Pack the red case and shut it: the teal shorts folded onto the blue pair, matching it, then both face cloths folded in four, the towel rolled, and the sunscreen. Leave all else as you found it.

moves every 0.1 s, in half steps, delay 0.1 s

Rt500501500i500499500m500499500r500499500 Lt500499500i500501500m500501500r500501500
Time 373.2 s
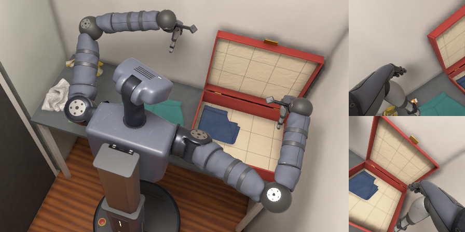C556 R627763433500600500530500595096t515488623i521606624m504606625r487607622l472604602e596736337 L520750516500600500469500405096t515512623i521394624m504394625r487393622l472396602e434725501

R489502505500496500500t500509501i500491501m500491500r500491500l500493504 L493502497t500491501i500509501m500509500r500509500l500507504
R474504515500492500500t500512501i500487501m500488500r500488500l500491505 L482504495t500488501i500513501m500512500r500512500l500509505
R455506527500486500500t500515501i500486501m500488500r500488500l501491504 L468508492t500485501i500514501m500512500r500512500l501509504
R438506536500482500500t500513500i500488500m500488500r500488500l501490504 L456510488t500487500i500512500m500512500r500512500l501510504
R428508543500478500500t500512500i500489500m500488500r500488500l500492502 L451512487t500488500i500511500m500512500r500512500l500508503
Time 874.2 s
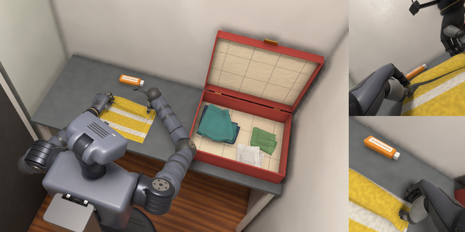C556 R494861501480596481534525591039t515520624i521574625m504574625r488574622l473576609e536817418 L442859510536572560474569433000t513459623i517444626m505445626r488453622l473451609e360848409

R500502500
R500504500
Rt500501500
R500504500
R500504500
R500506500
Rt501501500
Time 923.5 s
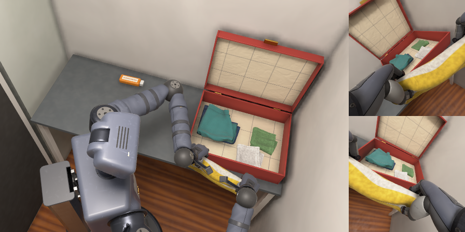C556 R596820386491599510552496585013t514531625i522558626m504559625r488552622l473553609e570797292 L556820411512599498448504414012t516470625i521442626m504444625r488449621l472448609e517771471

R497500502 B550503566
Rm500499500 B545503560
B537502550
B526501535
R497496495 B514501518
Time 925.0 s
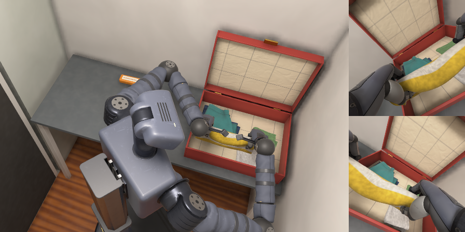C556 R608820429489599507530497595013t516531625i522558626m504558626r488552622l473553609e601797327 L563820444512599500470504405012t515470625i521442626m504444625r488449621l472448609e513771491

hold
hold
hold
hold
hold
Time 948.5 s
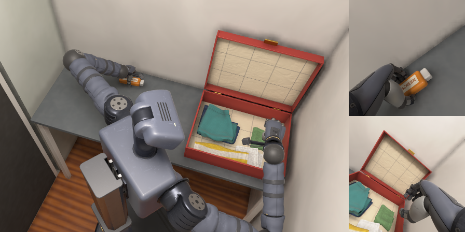C556 R616782424513590541527457586031t515524624i521569625m504570626r487571622l473572609e604790315 L464862550497600503477503403043t515482624i521424625m504424625r487424622l472427609e414759488

hold
L499482498498502501500
L501462497
L504442495500504500500
L506432491499506498500
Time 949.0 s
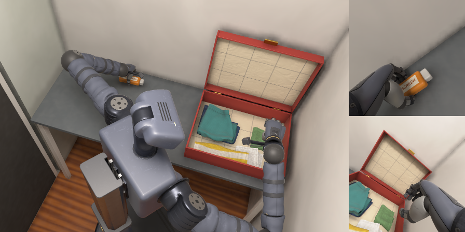C556 R616782424513590541527457586031t515524624i521569625m504570626r487571622l473572609e604790315 L464857549497600503476502403043t514482624i521424625m504424625r487424622l472427609e410757484

L509436489500508500500
L514448488500510500500
L522458486498514501500
L527462480498516501500
L538462475500516500500
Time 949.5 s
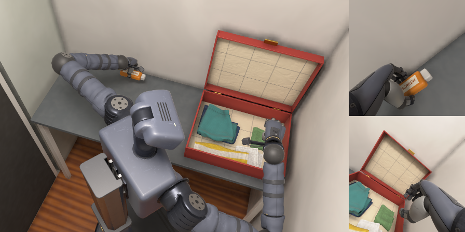C556 R616782424513590541527457586031t515524624i521569625m504570626r487571622l473572609e604790315 L468842546497600502466501406043t514482624i521424625m504424625r487424622l472427609e405754479

L546462472500516500500
L556466468500516500500
L562468466499516498500
L568470465499514498500
L568474462500514500500
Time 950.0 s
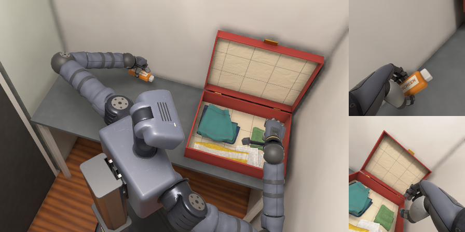C556 R616782424513590541527457586031t515524624i521569625m504570626r487571622l473572609e604790315 L482832538498600503453501412043t514482624i521424625m504424625r487424622l472427609e406754480

L573476462500516500500
L575478460500516500500
L575482460500516500500
L573484462500516500500
L572488464499516498500
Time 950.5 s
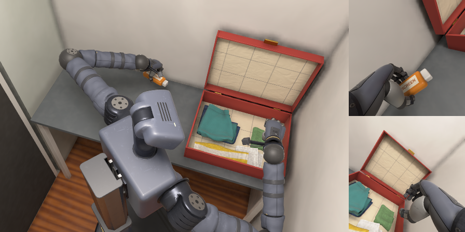C556 R616782424513590541527457586031t515524624i521569625m504570626r487571622l473572609e604790315 L503827527498600503440501420043t514482624i521424625m504424625r487424622l472427609e414756488

L571492465499516498500
L565496467500518500500
L563498468500520500500
L563498468500520500500
L563498468500522500500
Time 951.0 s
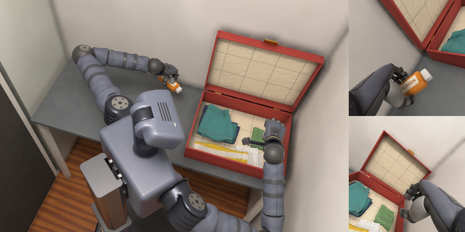C556 R616782424513590541527457586031t515524624i521569625m504570626r487571622l473572609e604790315 L521825518498600503427501431043t514482624i521424625m504424625r487424622l472427609e426758496

L563500468500522500500
L563500468501522497500
L563500468501522497500
L563500468500522500500t500484498r501503499l499501500e559502521
L565500467500522500500
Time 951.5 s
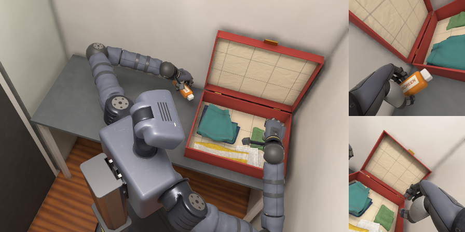C556 R616782424513590541527457586031t515524624i521569625m504570626r487571622l473572609e604790315 L539826509500600503415501448043t514482624i521424625m504424625r487424622l472427609e441760502

L566498469500522500500
L565500467500522500500
L564500470500520500500
L565500472499520498500
L565500472499522498500
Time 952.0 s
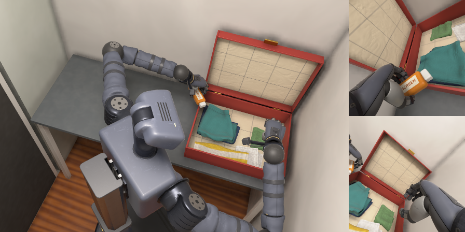C556 R616782424513590541527457586031t515524624i521569625m504570626r487571622l473572609e604790315 L556826501500600503406501466043t514482625i521424625m504424625r488424621l472427609e457762506

L566502473502522499500
L567500475502522499500e568498501
L566502476500522500500
L567502478500520500500
L569504478500518500500
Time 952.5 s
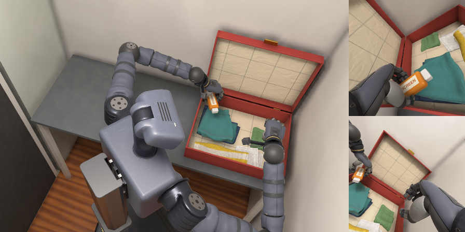C556 R616782424513590541527457586031t515524624i521569625m504570626r487571622l473572609e604790315 L575827494500600503401501487043t514482625i521424625m504424625r488424621l472427609e475763506

L574504478499516498500
L577508478501516497500
L579512479502516499500
L581514480500516500500
L579514482500516500500e579512467
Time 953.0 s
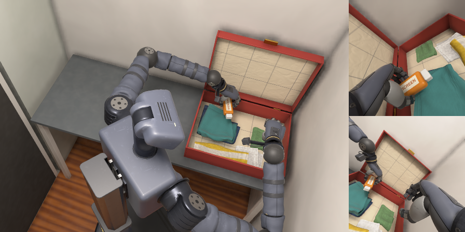C556 R616782424513590541527457586031t515524624i521569625m504570626r487571622l473572609e604790315 L596829488501600503400501503043t514482625i521424625m504424625r488424621l472427609e496766500

L573518483502516499500e572516464
L568520484501516497500t501483497i500508499m500504500r500502500l501500500e566522462
L562524488499516498500e563526458
L556524490502516499500
L543528493502514499500
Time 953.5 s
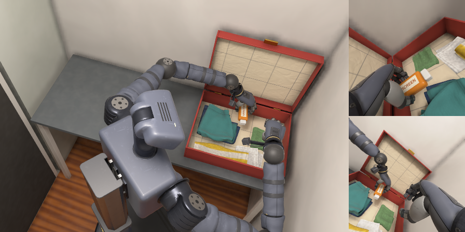C556 R616782424513590541527457586031t515524624i521569625m504570626r487571622l473572609e604790315 L615835484502600502402501518043t515482625i521424625m504424626r488424622l472427609e515772489

L534532497502514499500
L523548499502510499500
L519560500500506500500
L513556501500504500500
L506542501
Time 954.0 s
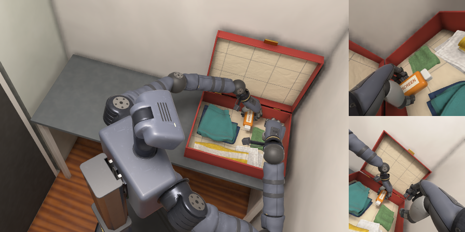C556 R616782424513590541527457586031t515524624i521569625m504570626r487571622l473572609e604790315 L622846483502600503404501527043t515482625i521424625m504424626r488424622l472427609e523780479

L501522502502502499500
L500506500
hold
hold
hold
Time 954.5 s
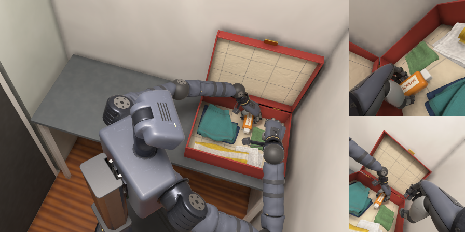C556 R616782424513590541527457586031t515524624i521569625m504570626r487571622l473572609e604790315 L623852483502600503404501529043t515482625i521424625m504424626r488424622l472427609e526783475

L500504500
L500508500
L500510500
L500510500
L500510500
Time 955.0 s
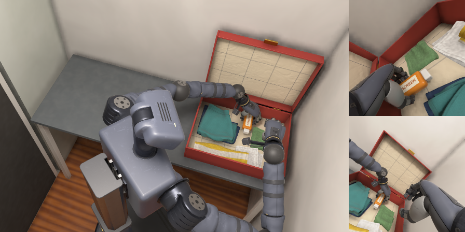C556 R616782424513590541527457586031t515524624i521569625m504570626r487571622l473572609e604790315 L623854483502600503404501529043t515482625i521424625m504424626r488424622l472427609e526784473

L498510501
L498510501
L500510500
L502510499
L501510497
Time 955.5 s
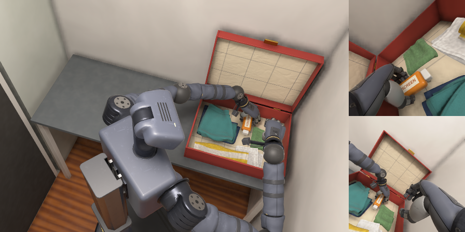C556 R616782424513590541527457586031t515524624i521569625m504570626r487571622l473572609e604790315 L623857483502600503404501529043t515482625i521424625m504424626r488424622l472427609e528786471

L500508500
L498506501
L500506500
L500506500
hold
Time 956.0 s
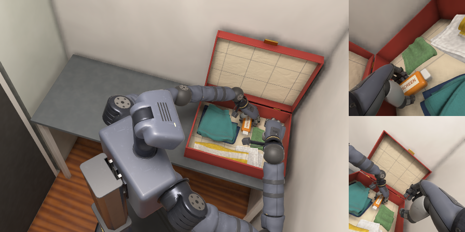C556 R616782424513590541527457586031t515524624i521569625m504570626r487571622l473572609e604790315 L623860483502600503404501529043t515482625i521424626m504424626r488424622l473427609e529787469

Lt499484497l500501500
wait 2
Lt500492499i500504500m500503500r500501500
Lt501500500i500500501m500501500r500501500l500499500
Lt500502500i500499500m500498500r500498500l500498500
Lt500502500i500497500m500497500r500497500l500496500
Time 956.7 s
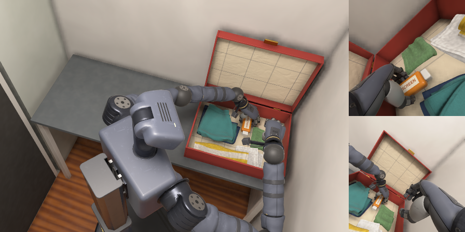C556 R616782424513590541527457586031t515524624i521569625m504570626r487571622l473572609e604790315 L623860483502600503404501529046t515484625i521423626m504423626r487423622l472426609e529787469

Lt500503500i500496500m500496500r500495500l500496500
Lt500506500i500494500m500494500r500494500l501493500
Li500496500m500496500
L500500500t500503499i500498499l500495500
Ll499496500
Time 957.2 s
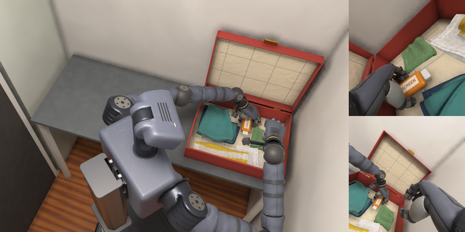C556 R616782424513590541527457586031t515524624i521569625m504570626r487571622l473572609e604790315 L623860483502600503404501529058t515490624i521417626m504417626r487416622l473417609e529787469

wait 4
Lm500500499
hold
Lt500500501
hold
hold
L500490500
L500480500
L498470501
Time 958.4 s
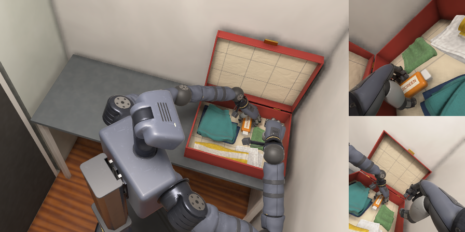C556 R616782424513590541527457586031t515524624i521569625m504570626r487571622l473572609e604790315 L624858483502600503404501529058t515490625i521417625m504417625r487416622l472415609e528786471

L497464499
L497460499499498498500e484476534
L497458499
L494460499500498500500
L492460498500498500500
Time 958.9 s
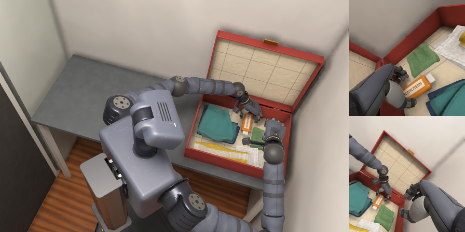C556 R616782424513590541527457586031t515524624i521569625m504570626r487571622l473572609e604790315 L623847483503600503404502528058t515490625i521417625m504417625r487416622l472415609e523780479

L487462499500496500500
L483462497498496501500
L478464495498496501500
L477464498
L482472498500498500500
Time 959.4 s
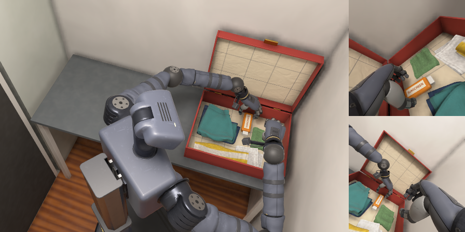C556 R616782424513590541527457586031t515524624i521569625m504570626r487571622l473572609e604790315 L618837482503600503403502525058t515490625i521417625m504417625r487416622l472415609e516774487

L486480497500498500500
L492490498
hold
hold
hold
R500496500 L501496497e504492499
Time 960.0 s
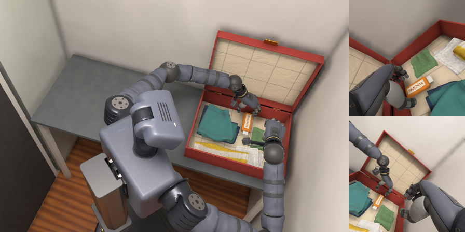C556 R616782424513590541527457586031t515524624i521569625m504570626r487571622l473572609e604790315 L616834482503600503403502524058t515490625i521417625m504417625r487416622l472415609e514772490

R500486500e502484499 L499486498e503480501
R500474500e502472499 L500472500e500470500
R499462498e500462500 L500462500e500462500
R497452499e501456502 L500452500e500454500
R498448501e502454503 L500448500e498452501
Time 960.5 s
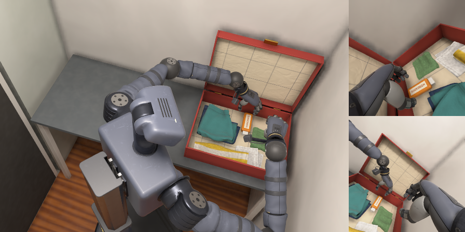C556 R616775424513590541527457586031t515524624i521569625m504570626r487571622l473572609e604784315 L616827482503600503403502524058t515490625i521417625m504417625r487416622l472415609e514766490

R500452500e501454502 L498452501e498456501
R500458500e500456500 L500458500e500458500
R500460500e499458498 L500462500e500460500
R500458500e500458500 L500458500e500458500
R500456500e500458500 L500456500e500456500
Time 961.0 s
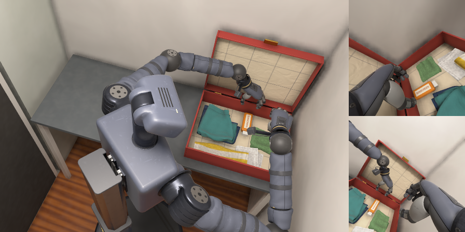C556 R616761424513590541527457586031t515524624i521569625m504570626r487571622l473572609e604769315 L616813482503600503403502524058t515490625i521417625m504417625r487416622l472415609e514751490

R500458500e500458500 L500456500e500456500
R500460500e500458500 L500458500e500458500
R500460500e500460500 L500460500e500460500
R500462500e499462498 L500464500e500462500
R500472500e497466495 L500474500e501466497
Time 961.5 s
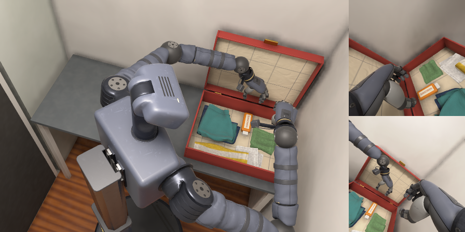C556 R616749424513590541527457586031t515524624i521569625m504570626r487571622l473572609e604758315 L616802482503600503403502524058t515490625i521417625m504417625r487416622l472415609e514740490

R499488498e497480495 L499488498
hold
L500500500
hold
R501498502
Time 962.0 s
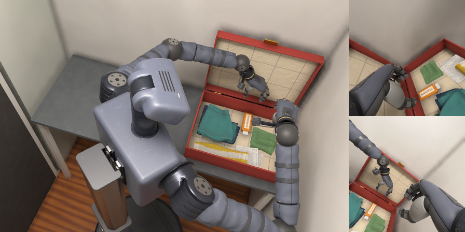C556 R616748424513590541527457586031t515524624i521569625m504570626r487571622l473572609e604756315 L616801482502600503403502524058t515490625i521417625m504417625r487416622l472415609e514738490

hold
L487496502500496500500
L469496504497490499500
L446496509496484498500
L426494511496478498500
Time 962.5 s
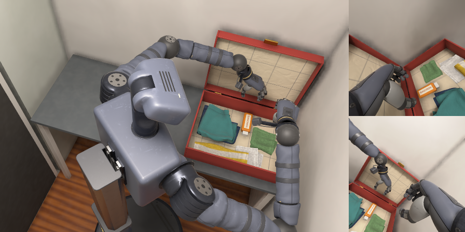C556 R616748424513590541527457586031t515524624i521569625m504570626r487571622l473572609e604756315 L610800483503600502401503517058t515490625i521417625m504417625r487416622l472415609e507736495

L414494511496476498500
L413496510496474498500
L415498508497474499500
L415500506497474499500
L415502506499474498500
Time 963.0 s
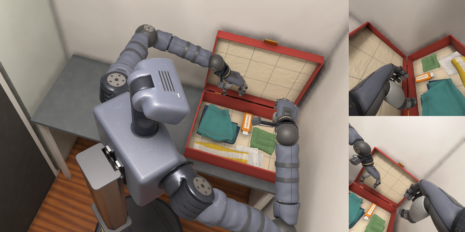C556 R616748424513590541527457586031t515524624i521569625m504570626r487571622l473572609e604756315 L586799485505600501400505493058t515490625i521417625m504417625r487416622l472415609e484733504

L415500506501474497500e424498512
L414500504501474497500
L414500504501474497500
L427500502499478498500
L448498501499484498500
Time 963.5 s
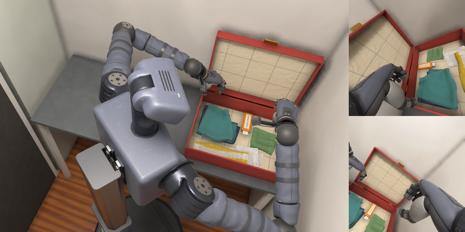C556 R616748424513590541527457586031t515524624i521569625m504570626r487571622l473572609e604756315 L564799487508600503405509469058t515490625i521417625m504417625r487416622l472415609e463734506

L469500501500490500500
hold
hold
hold
hold
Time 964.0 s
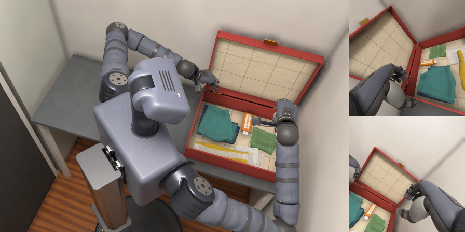C556 R616748424513590541527457586031t515524624i521569625m504570626r487571622l473572609e604756315 L560799487508600503407509465058t515490625i521417625m504417625r487416622l472415609e459734505

B500500506
B500500521
L498500501 B500500539
R496500505 L496502505 B500500553
B499500561
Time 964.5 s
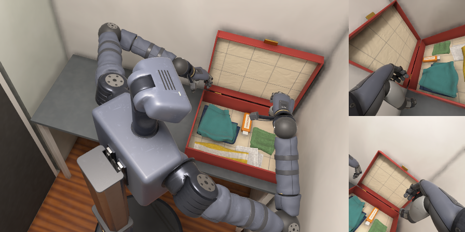C556 R610748437508590542519457588031t515524624i521569625m504570626r487571622l473572609e609756327 L547799494508600504411509456058t515490625i521417625m504417625r487416622l472415609e445734502

R496498505 B499500564
B499500560
B499500550
B499500535
B499500518
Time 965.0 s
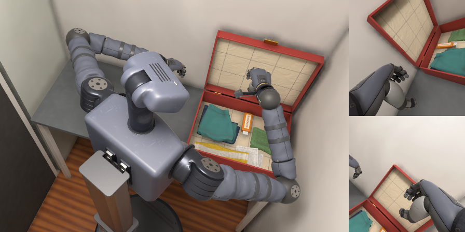C556 R592748462500591543500457591031t515524624i521570625m504570626r487571622l473572609e614756354 L520799505507600505421509439058t515490625i521417625m504417625r487416622l472415609e418734491

R502500496 L503498498
R504500495 L505498497
hold
L500500500
hold
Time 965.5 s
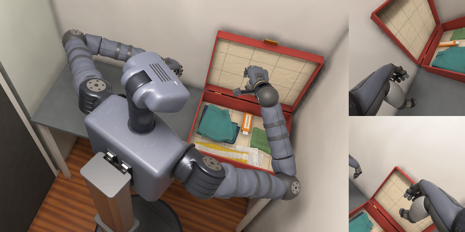C556 R592748462500590543500457590031t515524624i521570625m504570626r487571622l473572609e614756354 L520799504507600505422509438058t515490625i521417625m504417625r487416622l472415609e418734491

hold
hold
hold
R512492514500502500500t500502500i500499500m500497499r500498500l500499500
R524482532500506500500t500506500i500496500m500494499r500494500l500495500
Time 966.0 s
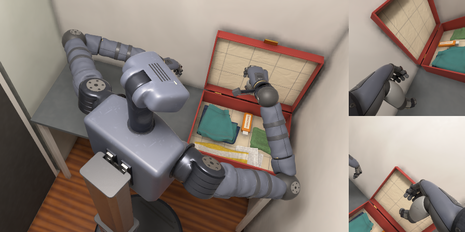C556 R593747463500590543500457590030t515524624i521569625m504569626r487570622l473572609e614755355 L519799504507600505422509438058t515490625i521417625m504417625r487416622l472415609e418734491

R532472553500510500500
R542468568500512500500i500496500r500496500l500495500
R547468575500514500500t500502499i500499500m500501500r500498500
R547472575499514498500t500508498i500497499m500499500
R547478575499514498500t500501499i500499500m500500501
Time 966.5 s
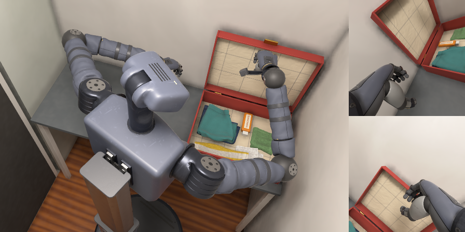C556 R604740481504591542510458590018t515532624i521564625m504565625r487564622l472566609e612749373 L519799505507600505422509438058t515490625i521417625m504417625r487416622l472415609e418734491

R545484576502514499500t500506499i500497500m500498500
R545490578502514499500t501509497i500495499m500497499
R543494580502514499500t500497501i500500501m500499500
R544496581502512499500i500502501
R543496580502512499500m500501501
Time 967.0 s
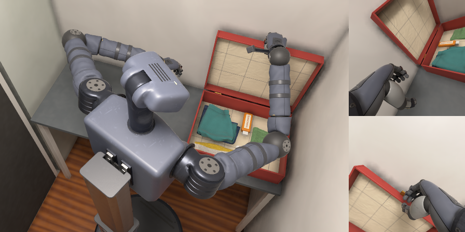C556 R617737502509591541521458588014t516534623i521563625m504562625r487564622l472566609e606742391 L519799504507600505422509438058t515490625i521417625m504417625r487416622l472415609e418734491

R533498565502510499500m500501500
R524498547502508499500
R514498524
hold
hold
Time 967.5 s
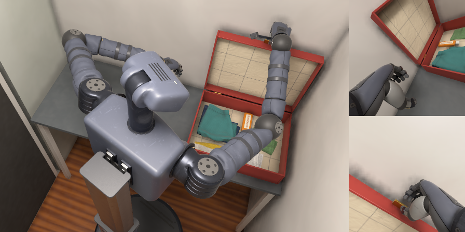C556 R622737513512591540526458587018t515531624i521563626m504563625r487564622l472566609e600736400 L519799504507600505422509438058t515490625i521417625m504417625r487416622l472415609e418734491

hold
hold
hold
R499502503
R502502506
R503504508
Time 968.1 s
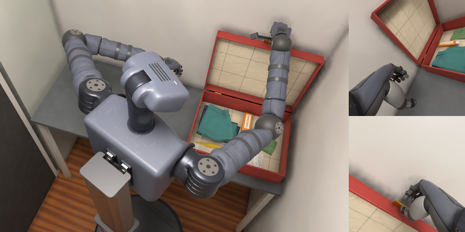C556 R622737513512591541526458587018t515531624i521563626m504563625r487564622l472566609e600736401 L519799504507600505422509438058t515490625i521417625m504417625r487416622l472415609e418734491

R504504509
R502504511
R501504509
R503506508
R503506508
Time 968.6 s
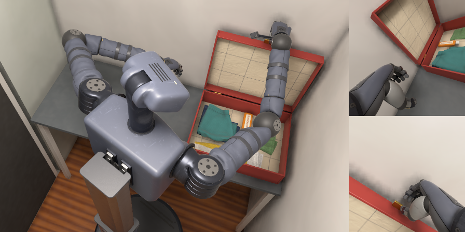C556 R623738516512591541526458587018t515531624i521563626m504563625r487564622l472566609e598735402 L519799504507600505422509438058t515490625i521417625m504417625r487416622l472415609e418734491

R503508508497502499500
R502508506
R502510506
R501510504
R501510504498500501500
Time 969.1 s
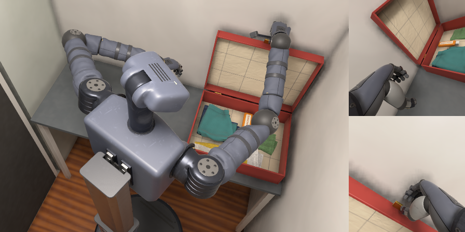C556 R624740518512591539526459587018t515531624i521563626m504563625r487564622l472566609e597734404 L519799504507600505422509438058t515490625i521417625m504417625r487416622l472415609e418734491

R501512502
R501512502498500501500
R500512500
R500510500
R502510499
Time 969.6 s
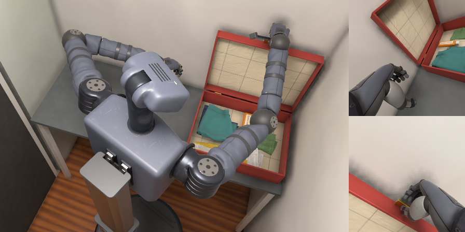C556 R624744518511592538527460588018t515531624i521563626m504563625r487564622l472566609e596735405 L519799504507600505422509438058t515490625i521417625m504417625r487416622l472415609e418734491

R502508499
R500506500
R500506500
hold
Rt500498501
